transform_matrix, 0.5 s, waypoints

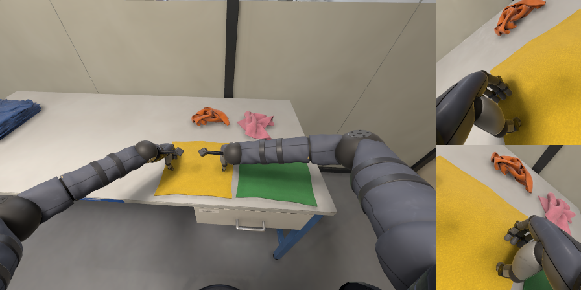R 605 -124 825, 5 8 -100, 98 -20 4, 43, tips 15 18 124, 21 76 125, 4 76 125, -12 77 122, -28 79 109. L 650 94 824, 2 -9 -100, -98 20 -4, 44, tips 15 -17 124, 21 -76 125, 4 -76 125, -13 -77 122, -28 -79 109. Base. Head -10 45. Camera 130 -14 1426, 70 -12 -71, -17 -98 0
right matrix: 0.197 0.979 0.052 0.605 0.977 -0.201 0.075 -0.124 0.084 0.036 -0.996 0.825; gripper: 0.043; thumb: 0.015 0.018 0.124; index: 0.021 0.076 0.125; middle: 0.004 0.076 0.125; ring: -0.012 0.077 0.122; little: -0.028 0.079 0.109
left matrix: -0.201 -0.979 0.020 0.650 -0.976 0.199 -0.089 0.094 0.084 -0.038 -0.996 0.824; gripper: 0.044; thumb: 0.015 -0.017 0.124; index: 0.021 -0.076 0.125; middle: 0.004 -0.076 0.125; ring: -0.013 -0.077 0.122; little: -0.028 -0.079 0.109
base: 0.000 0.000 0.000
head: -0.175 0.786

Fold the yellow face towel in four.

right matrix: 0.197 0.979 0.052 0.605 0.977 -0.201 0.075 -0.123 0.084 0.036 -0.996 0.816; gripper: 0.044; little: -0.028 0.078 0.109
left matrix: -0.201 -0.979 0.020 0.650 -0.976 0.199 -0.089 0.094 0.083 -0.038 -0.996 0.816; index: 0.021 -0.077 0.125; little: -0.028 -0.080 0.109
